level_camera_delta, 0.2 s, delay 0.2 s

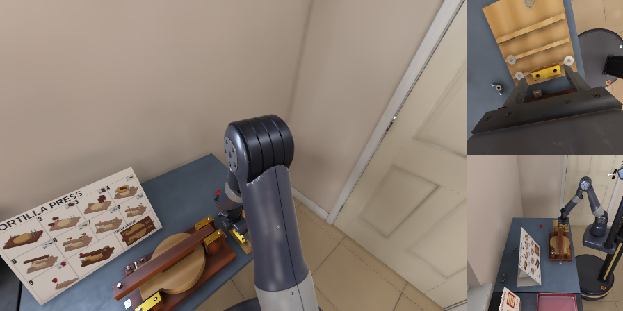R 25 700 410, 20 97 13, 59 -1 -81, 78. Base. Camera 1566, 0 61 79, 100 0 0

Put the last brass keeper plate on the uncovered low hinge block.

R500506500501499500500 B500500500
